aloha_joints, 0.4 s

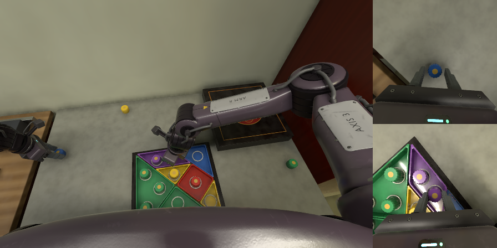R joints 81 13 -115 98 -50 -18 107, 395 55 848, 12 23 -97, 89 -45 1, 35. L joints 70 79 -106 74 -44 16 49, 431 538 832, 20 -17 -97, -65 -76 0, 50. Torso joints 801. Base. Camera 126 2 1499, 55 -2 -84, -3 -100 0
[1.229, 1.377, -1.850, 1.289, -0.760, 0.274, 0.850, 0.45, 1.407, 0.219, -2.002, 1.705, -0.870, -0.314, 1.872, 0.32, 0.801, 0.000, 0.000, 0.000]

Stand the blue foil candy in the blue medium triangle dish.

[1.229, 1.378, -1.850, 1.290, -0.760, 0.274, 0.850, 0.30, 1.408, 0.219, -2.001, 1.706, -0.870, -0.313, 1.872, 0.45, 0.801, 0.000, 0.000, 0.000]
